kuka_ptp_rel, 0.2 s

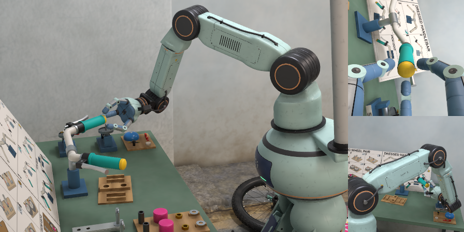R joints 43 61 90 97 92 -111, 545 -211 150, 76 65 -1, 47 -53 71, 42, tips 0 -29 146, 25 14 147, -25 15 146. Torso joints 289. Base. Camera 575 1472 733, -14 -93 -33, -99 16 -1

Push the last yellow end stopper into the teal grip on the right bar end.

PTP_REL {A1 -0.14, A2 -0.01, A3 0.01, A4 0.13, A5 -0.06, A6 -0.01}
